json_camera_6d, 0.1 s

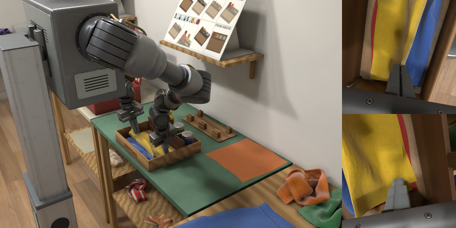R -23 161 1529, 11 75 65, 82 -44 37, 0. L -161 77 1616, 23 88 41, -83 40 -40, 2. Base. Camera 842, -3 -90 -44
{"right": {"position": [-0.023, 0.161, 1.529], "rotation": [-0.562, -0.491, 0.666, 0.819, -0.441, 0.366], "gripper": 0.000}, "left": {"position": [-0.161, 0.077, 1.616], "rotation": [0.514, 0.249, -0.821, -0.826, 0.401, -0.396], "gripper": 0.002}, "base": [0.000, 0.000, 0.000]}

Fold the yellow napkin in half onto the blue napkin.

{"right": {"position": [-0.023, 0.161, 1.529], "rotation": [-0.562, -0.491, 0.666, 0.819, -0.441, 0.366], "gripper": 0.000}, "left": {"position": [-0.165, 0.081, 1.615], "rotation": [0.511, 0.251, -0.822, -0.820, 0.430, -0.378], "gripper": 0.000}, "base": [0.000, 0.000, 0.001]}
